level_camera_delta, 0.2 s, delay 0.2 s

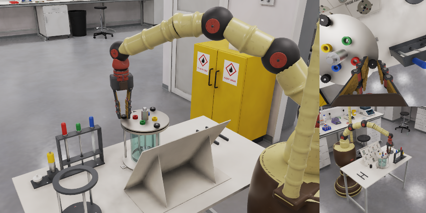R -156 571 1194, 1 100 0, -95 1 -31, 24. Base. Camera 810, 0 41 91, 100 -1 0

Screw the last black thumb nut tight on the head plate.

R500501499501605498476 B500500500
